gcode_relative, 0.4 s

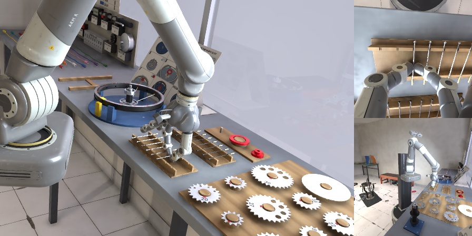R 458 108 32, -5 11 -99, -45 89 12, 0, tips 0 -12 176, 30 125 157, 0 11 178, -30 124 157. Base. Camera 232 -864 552, 21 90 -38, 98 -16 15

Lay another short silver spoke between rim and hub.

G91 G1 X0.3 Y-0.1 Z11.5
M100 (thumb) 0.0 2.8 -1.6
M100 (index) 0.0 -9.3 7.4
M100 (middle) 0.0 -4.9 -2.1
M100 (ring) 0.0 -8.7 7.1
